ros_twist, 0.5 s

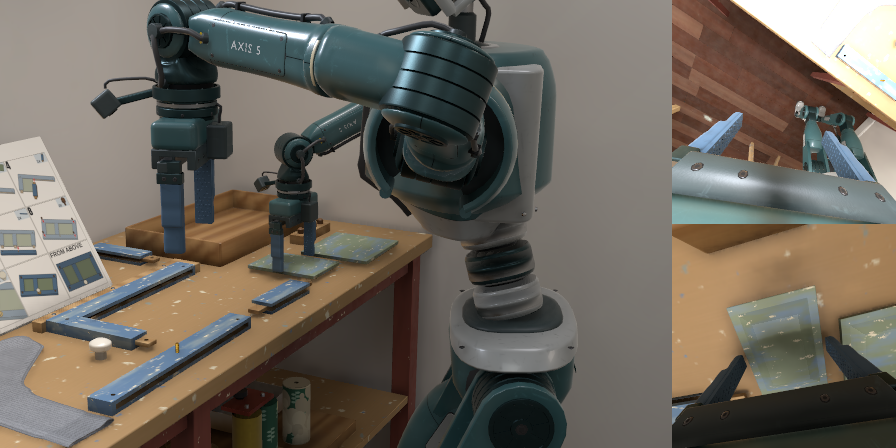R 331 -424 26, 0 0 -100, -35 -94 0, 110. L 311 379 303, 0 0 -100, 0 -100 0, 110. Base. Camera 32 1378 583, 12 -96 -26, -99 -12 1

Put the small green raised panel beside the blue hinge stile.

right_twist: {linear: {x: 0.000, y: 0.000, z: -0.020}, angular: {x: 0.00, y: 0.00, z: 0.00}}
right_gripper: {position: 0.110}
left_twist: {linear: {x: 0.000, y: 0.000, z: 0.000}, angular: {x: 0.00, y: 0.00, z: 0.00}}
left_gripper: {position: 0.110}
cmd_vel: {linear: {x: 0.000, y: 0.000}, angular: {z: 0.000}}
